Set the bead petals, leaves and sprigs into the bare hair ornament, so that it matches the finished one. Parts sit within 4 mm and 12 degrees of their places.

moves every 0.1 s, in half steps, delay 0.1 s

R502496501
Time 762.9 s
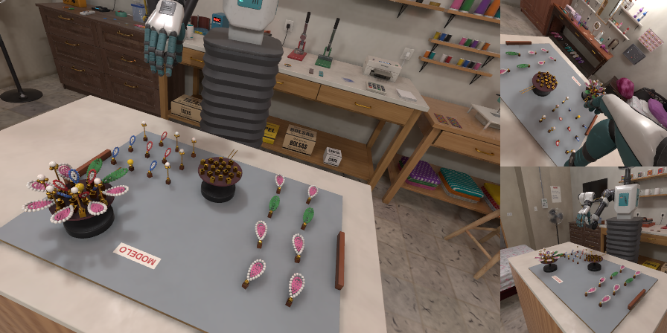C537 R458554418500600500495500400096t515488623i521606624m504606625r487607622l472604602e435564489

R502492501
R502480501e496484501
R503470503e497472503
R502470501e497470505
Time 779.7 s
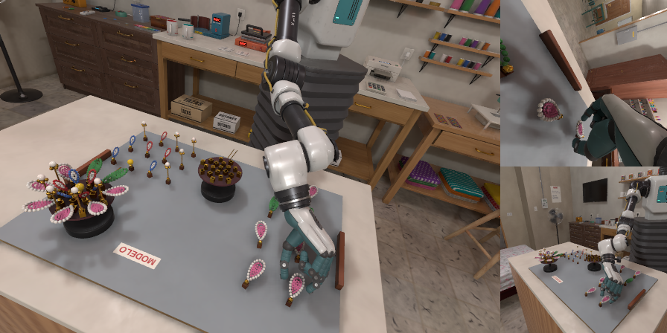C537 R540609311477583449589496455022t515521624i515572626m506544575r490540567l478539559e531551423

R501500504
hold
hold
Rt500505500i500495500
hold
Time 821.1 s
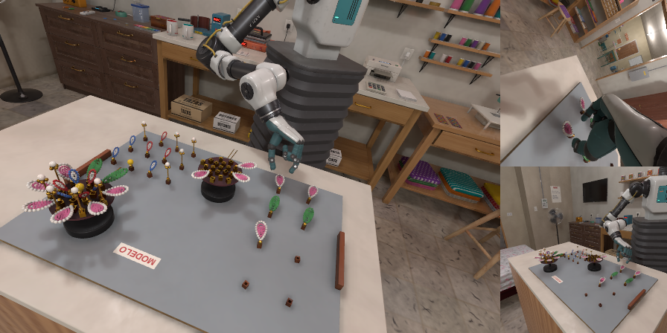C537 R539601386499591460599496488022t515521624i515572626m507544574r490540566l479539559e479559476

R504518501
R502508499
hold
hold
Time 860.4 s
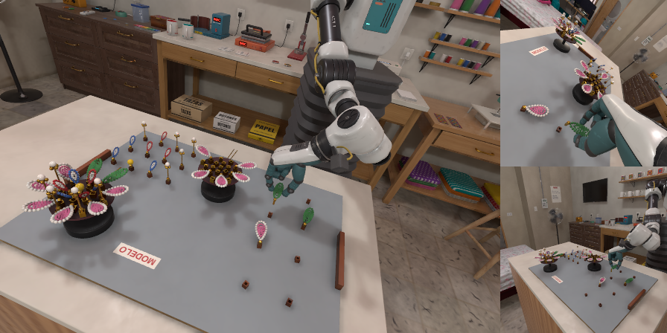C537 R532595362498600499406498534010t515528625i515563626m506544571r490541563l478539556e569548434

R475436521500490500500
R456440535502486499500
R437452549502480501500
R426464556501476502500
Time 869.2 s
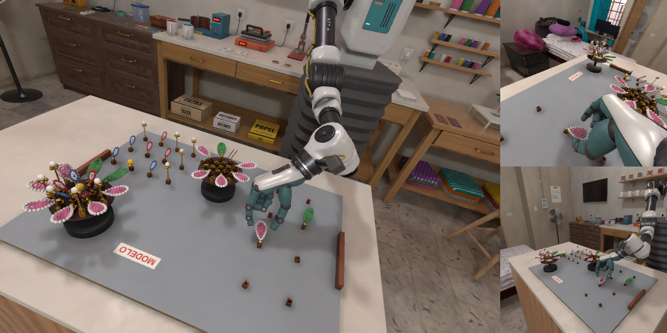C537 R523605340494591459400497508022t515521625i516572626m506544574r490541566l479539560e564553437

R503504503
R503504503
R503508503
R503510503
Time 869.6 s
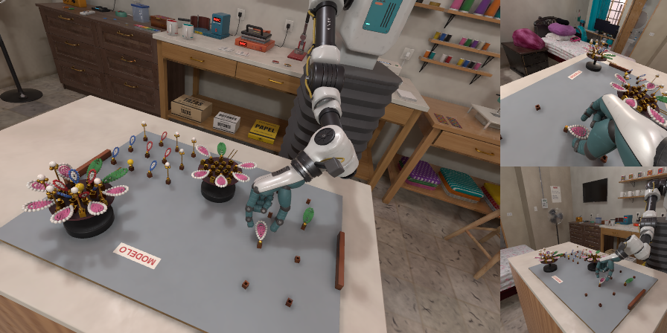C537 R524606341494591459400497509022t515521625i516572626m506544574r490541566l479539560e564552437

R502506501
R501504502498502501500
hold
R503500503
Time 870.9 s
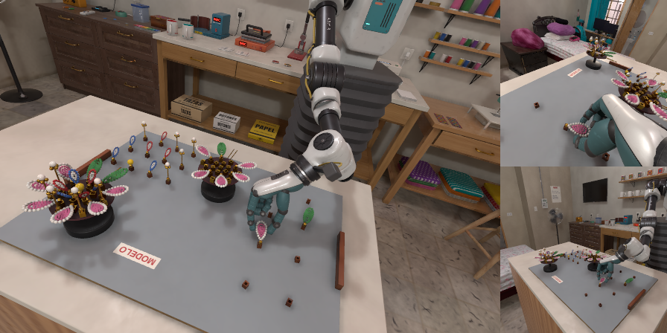C537 R524609341494591459400497509013t515527625i515565626m506544573r490541565l478539558e564552437

hold
hold
R502494499506500498500
R501494498509500495500
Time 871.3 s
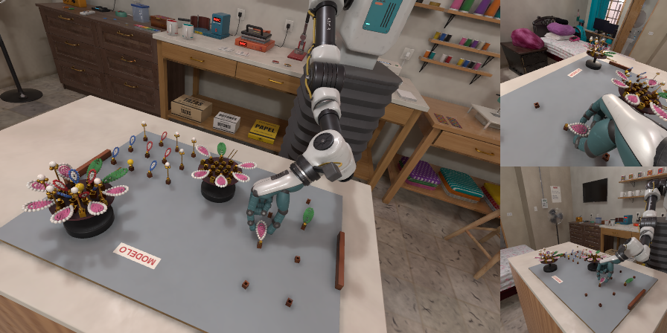C537 R524609341494592460400498509013t515527624i516565626m506544571r490540563l478539557e563551436

R501492498
R501494502
R501490504
R501486504
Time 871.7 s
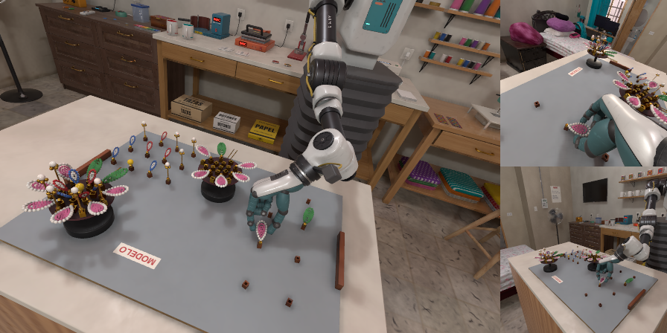C537 R523608340496593463400499509013t515527624i516565626m506544571r490540563l478539557e563550434

R502480501
R502474501
R502464501t501504499m500500499r500500499
R501458504502498499500
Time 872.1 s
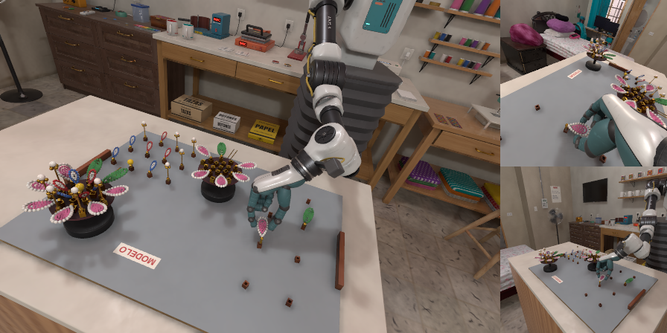C537 R523603340496593463400499509013t515527624i516565626m507544571r490540563l478539557e563551435

R494450508500492500500
R487444512500484500500
R476440519500474500500
R469436523500466500500
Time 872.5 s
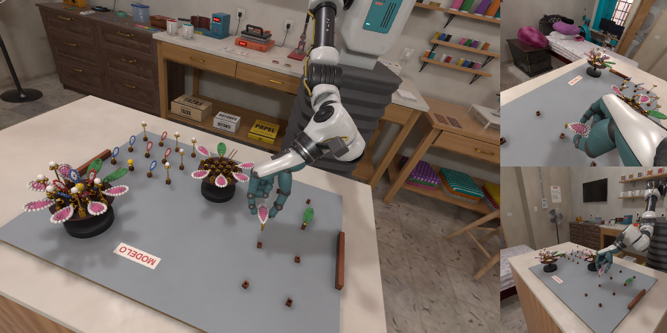C537 R522595342499593463400499501012t516528624i516565626m507544570r490540562l478539557e563554438

R466438526500462500500
R465440524500462500500
R465450524501460502500
R468464525501460502500
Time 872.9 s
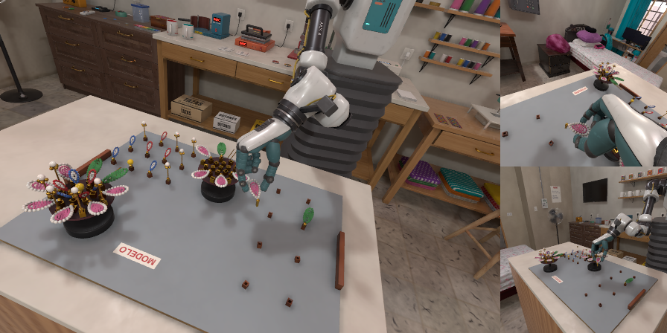C537 R514583347509593464403499475012t516528624i516565626m507544570r490540562l478539557e556560445

R468480525500460500500
R465490524500460500500
R463496525500460500500
R465496524500462500500
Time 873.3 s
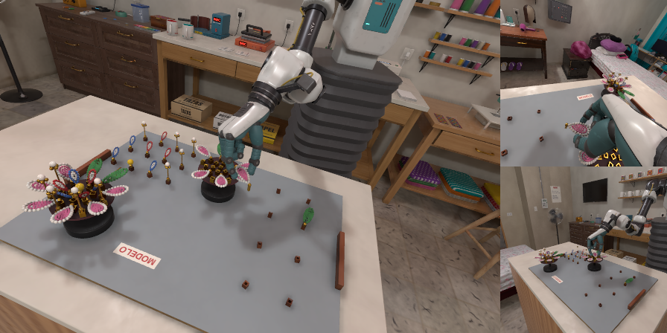C537 R507580352518593468415499448012t516528624i516565626m507544570r490540562l478539557e543563452

R466496526500462500500
R468496525500462500500
R465494524500460500500
R467494524500460500500
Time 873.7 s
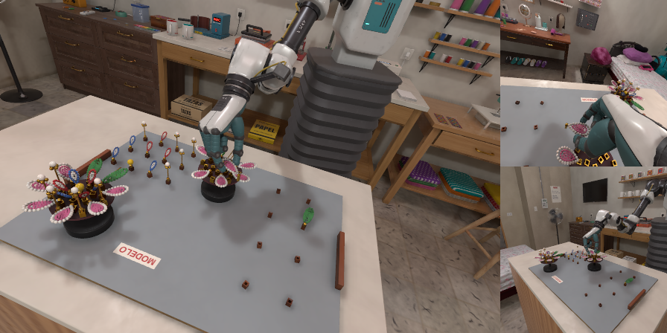C537 R499580357527593476435499424012t516528624i516565626m507544570r490540562l478539557e525561461

R467494524500462500500
R467496524500462500500
R467496524500462500500
R467496524500460500500
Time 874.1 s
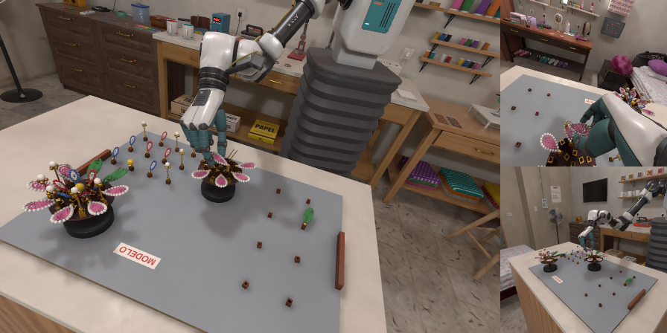C537 R492580362532593485459499409012t516528624i516565626m507544570r490540562l478539557e512555466

R467496524500462500500
R467500524500460500500
R469508523500462500500
R469516523500462500500
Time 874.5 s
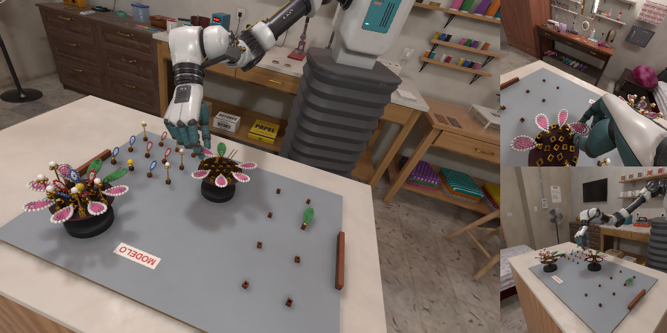C537 R484581367535593494486499401012t516528624i516565626m507544570r490540562l478539557e504547466

R476522519498468501500
R483522515498476501500
R492516510501488502500
R498508507501494502500
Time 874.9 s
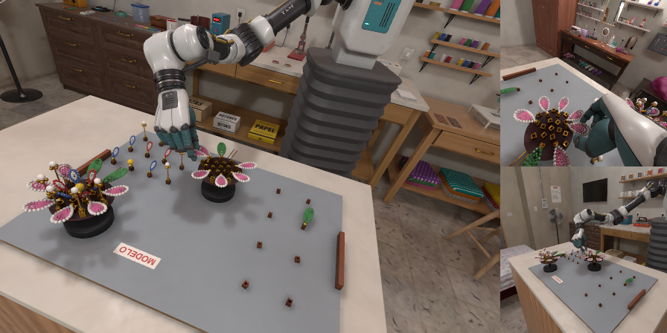C537 R480585370536593500503499400012t516528624i516565626m507544570r490540562l478539557e503544463

hold
hold
R502496501
hold
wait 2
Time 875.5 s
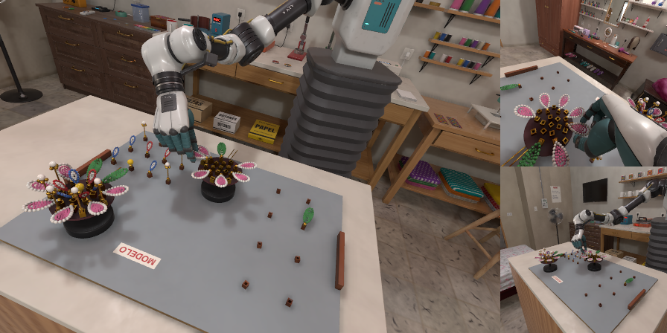C537 R480586370535594500504499400012t516528624i516565626m507544570r490540562l478539557e503544462

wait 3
R503496503
R501498504
R501500504
R501502504
R501504504
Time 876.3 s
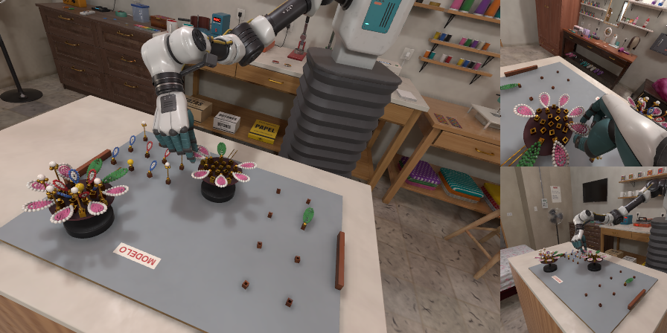C537 R480587371535594500504499400012t516528624i516565626m507544570r490540562l478539557e503544462

R501504504499498498500
R502504501
R504502501
R504502505t501502500i500497499
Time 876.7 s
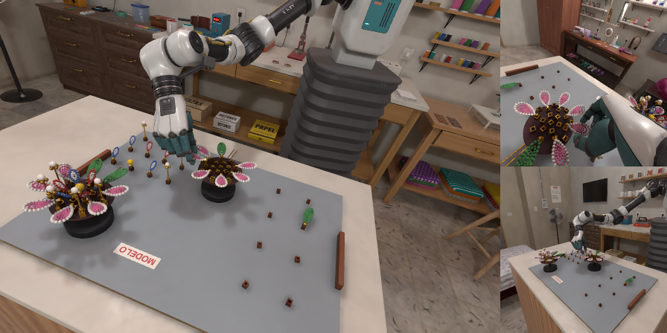C537 R479589371536593500505499400012t516528624i516565626m507544570r490540562l478539557e503543462

hold
hold
R502496499
R502498501
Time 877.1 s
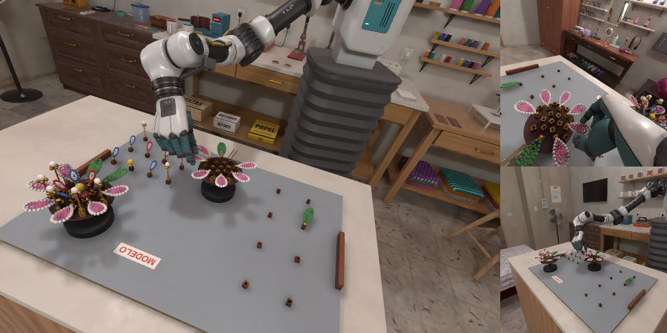C537 R479589371536593501505499400013t516527625i515565625m507544570r490540562l478539557e503544462

R504498505
R504498505
R504498501
hold
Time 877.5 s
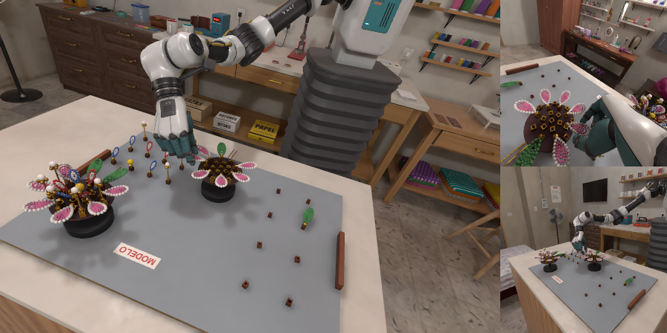C537 R480590371536593501505499400010t516529624i516563625m507544570r490540562l478539557e503544462

Rt499502500i500499500
Ri500499500
Rt499504500i500498501m500500504r500500504l501500503
Rt499504500i500497500
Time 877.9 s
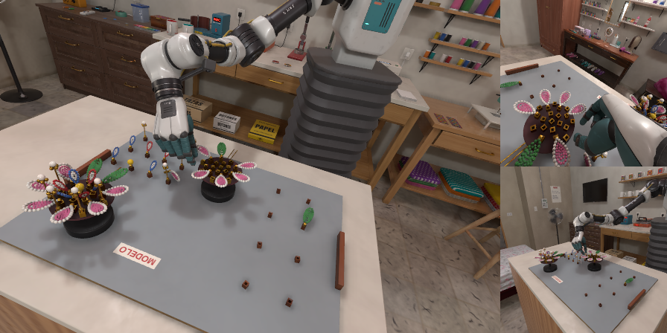C537 R480590371536593501505499400008t516530624i516562625m507544570r490540562l478539557e504544462

Rt499504500i500496500
Rt499504500i500495500
Rt500504500
Rt500504500i500496500
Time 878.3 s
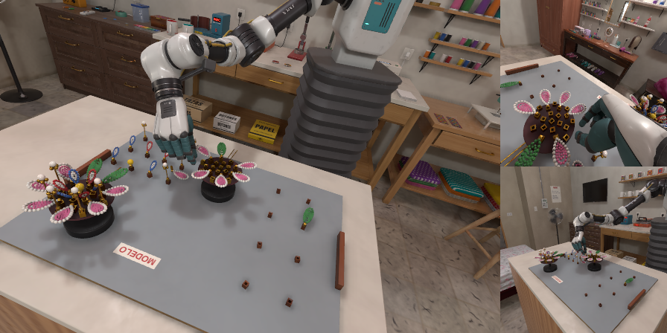C537 R480590371536593501505499400000t515536624i516557626m507544574r490540566l479539560e504544462

Rt500504500i501495500
Rt500504500i501495500
Rt500504500i501495500
Rt500501499i500498499
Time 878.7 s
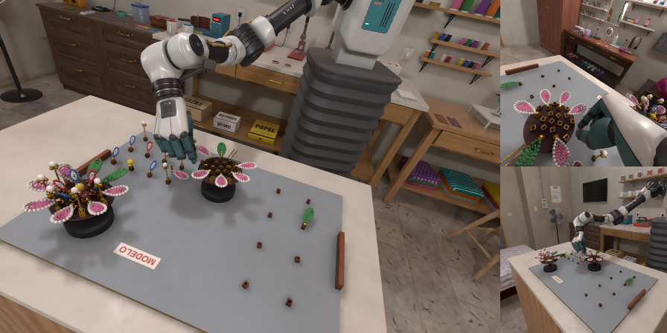C537 R480590371536593501505499400000t515540624i517553626m507544574r490540566l479539560e504544462

Rt500504499i500495499m500500499r500500498l500500499
Ri500496499m500500498l500500498
Rm500500497r500500497
Rl500500498
Rt501499500i500502500m500499500r500500499l500500499
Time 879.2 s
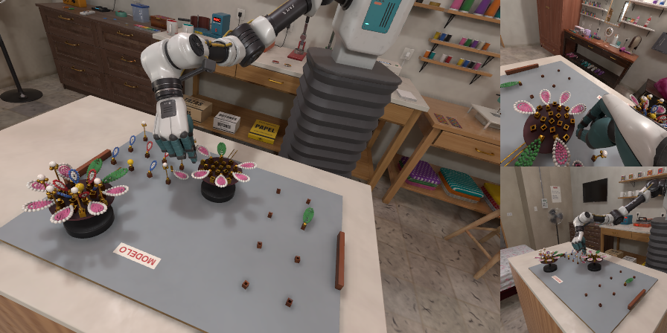C537 R480590371536593501505499400000t515540625i517552626m507544572r491540564l479539558e504544462

Rt500489500i498514501m500499502r500500502l500500501
Rt500483500i499516500m500500503
Rt500484500i499517500l500500502
hold
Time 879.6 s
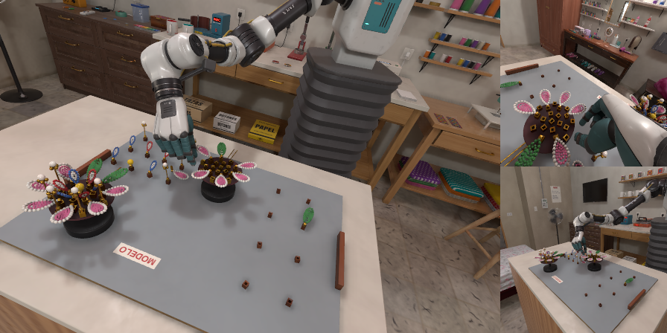C537 R480590371536593501505499400010t515529625i515564626m507543573r491540565l479539559e504544462

hold
hold
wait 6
R501488504
R501474504498502501500t500499500i500501500
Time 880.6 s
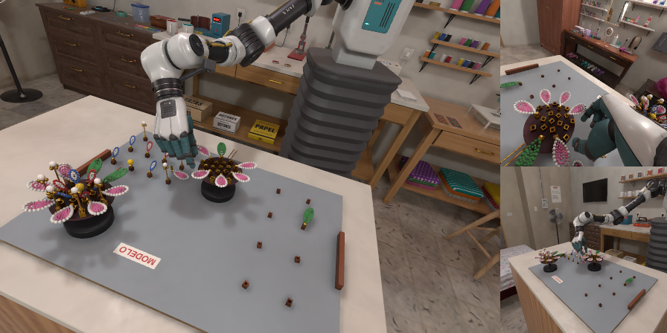C537 R480590371536593501505499400021t515522625i515571626m507544574r491540565l479539559e504544462

R497442505
R496414509498502501500
R499410511
R503424512
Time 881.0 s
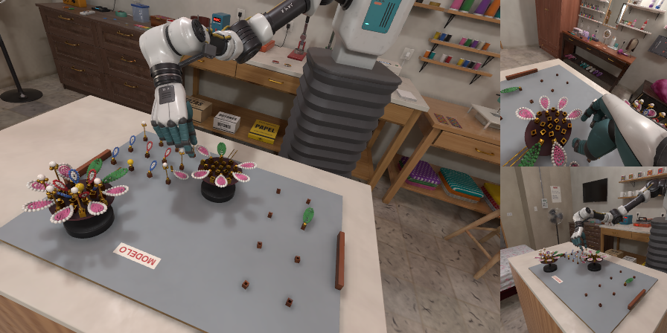C537 R479580371536593499504498400022t515521625i515572626m507544574r491540565l479539559e500542465

R505434511498500499500
R506434513
R514434521500500500500
R521436525502498499500
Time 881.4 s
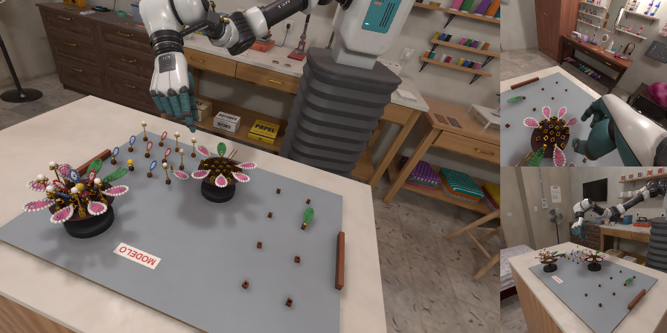C537 R479564374536593498503496400022t515521625i515572626m507544574r491540565l479539559e494537471

R524452527502498499500
R520470521502498499500
R514488515
hold
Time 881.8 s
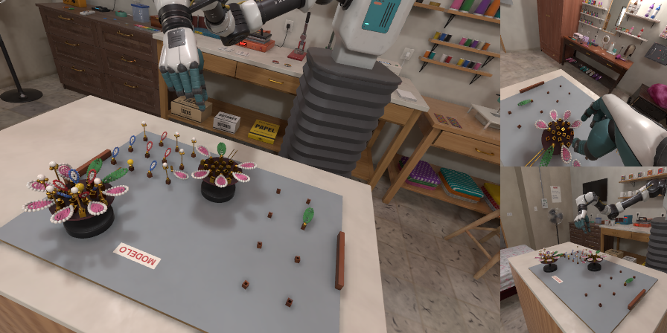C537 R483556378536593499504498400022t515521625i515572626m507544574r491540565l479539559e490534475

hold
hold
hold
R506496500501498502500t500502500i500498500
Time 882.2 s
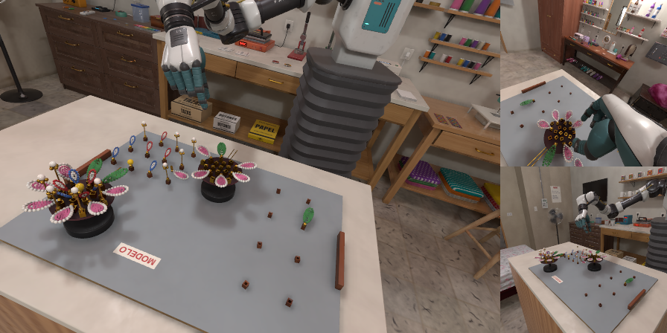C537 R483556379536593500505498400022t515521625i515572626m507544574r491540565l479539559e490533476

R514496498501494504500
R533496491500488506500
R553498483498480509500
R570506477497472511500
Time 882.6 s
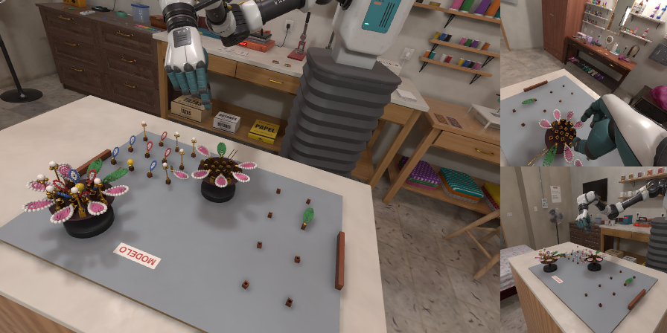C537 R486556378534594502509498400019t515523625i515570626m507544574r491540565l479539559e492535474

R582518473497466513500
R586536472495466514500
R588550472494466514500
R586562474494466514500
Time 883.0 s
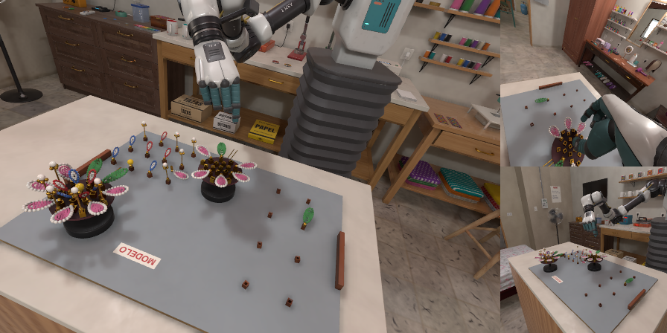C537 R503562372524597506534498406019t515523625i515570626m507544574r491540565l479539559e506546461

R584562475494466514500
R586564474491464513500
R587564476491464513500
R585564477491466513500
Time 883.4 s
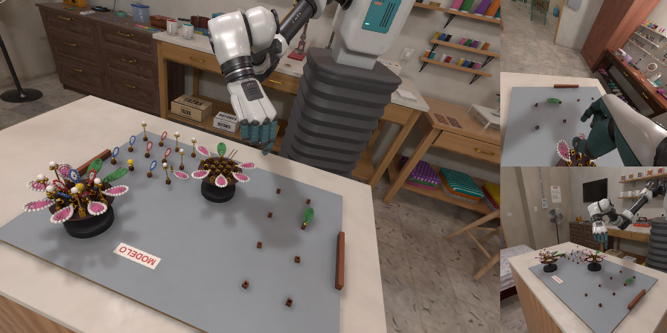C537 R518574367514599506554497416019t515523625i515570626m507544574r491540565l479539559e519553455

R585566477491466511500
R582564475488466509500
R582564475488466509500
R585564477488466509500
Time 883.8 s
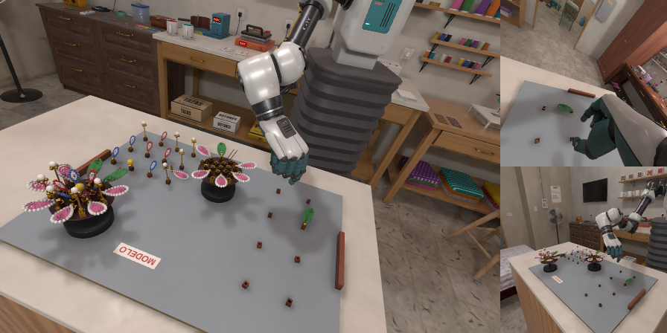C537 R537590360504600500575497434019t515523625i515570626m507544574r491540565l479539559e539558448

R579560478488468509500
R566552482489474507500
R548542487491480505500
R525524493494490502500
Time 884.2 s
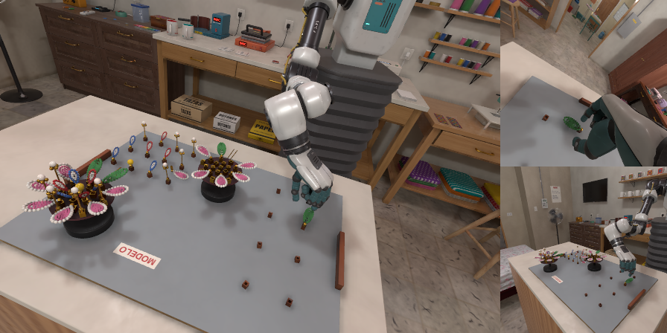C537 R552603356500600494587497452019t515523625i515570626m507544574r491540565l479539559e550558444

R512510499496496501500
R504500501
R503498503
hold
